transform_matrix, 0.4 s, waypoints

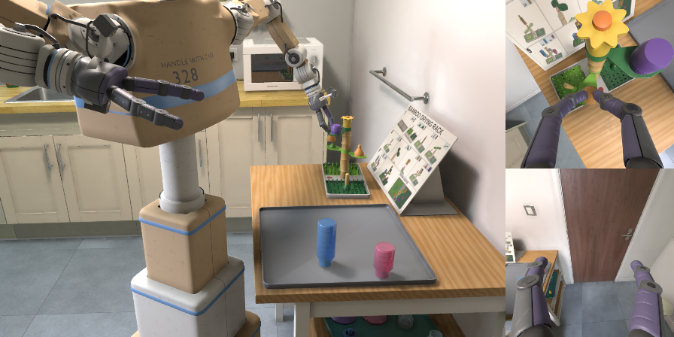R 367 -416 559, 87 40 -29, 42 -91 1, 126, tips 0 -74 146, 0 74 147. L 203 649 194, 47 -1 -88, -1 -100 0, 6, tips 0 12 146, 0 -10 147. Base. Camera 743 -890 713, -46 80 -38, 87 49 -2
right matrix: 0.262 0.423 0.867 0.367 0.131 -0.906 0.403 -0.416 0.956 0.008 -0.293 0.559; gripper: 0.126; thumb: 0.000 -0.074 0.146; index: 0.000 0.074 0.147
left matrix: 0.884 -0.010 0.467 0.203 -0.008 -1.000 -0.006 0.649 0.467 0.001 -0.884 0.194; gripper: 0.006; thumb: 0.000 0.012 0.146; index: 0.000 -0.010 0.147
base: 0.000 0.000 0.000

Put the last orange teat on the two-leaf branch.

right matrix: 0.263 0.423 0.867 0.366 0.130 -0.906 0.402 -0.416 0.956 0.008 -0.293 0.559
left matrix: 0.882 0.034 0.469 0.209 0.027 -0.999 0.021 0.658 0.470 -0.006 -0.883 0.194; gripper: 0.000; thumb: 0.000 0.005 0.144; index: 0.000 -0.001 0.143
